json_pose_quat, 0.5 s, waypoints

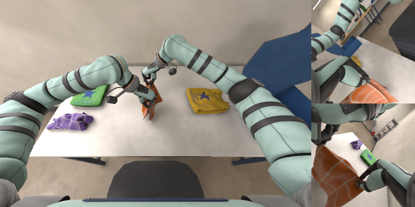R 516 31 194, 0 0 -100, 4 100 0, 0, tips 12 32 104, 14 44 105, 6 38 53. L 379 29 194, 0 -2 -100, 4 100 -2, 0, tips 12 -32 105, 15 -41 105, 6 -38 52. Base. Head 0 48. Camera 134 0 564, 57 0 -82, 0 -100 0
{"right": {"position": [0.516, 0.031, 0.194], "rotation": [0.000, 0.020, 1.000, -0.001], "gripper": 0.000, "thumb": [0.012, 0.032, 0.104], "index": [0.014, 0.044, 0.105], "middle": [0.006, 0.038, 0.053]}, "left": {"position": [0.379, 0.029, 0.194], "rotation": [0.002, -0.018, -1.000, 0.008], "gripper": 0.000, "thumb": [0.012, -0.032, 0.105], "index": [0.015, -0.041, 0.105], "middle": [0.006, -0.038, 0.052]}, "base": [0.000, 0.000, 0.000], "head": [-0.001, 0.836]}

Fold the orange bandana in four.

{"right": {"position": [0.517, 0.046, 0.192], "rotation": [0.003, 0.020, 0.999, 0.050], "gripper": 0.001, "thumb": [0.015, 0.052, 0.096], "index": [0.018, 0.025, 0.095]}, "left": {"position": [0.380, 0.044, 0.194], "rotation": [0.001, -0.018, -1.000, -0.021], "thumb": [0.015, -0.055, 0.095], "index": [0.019, -0.019, 0.093]}}
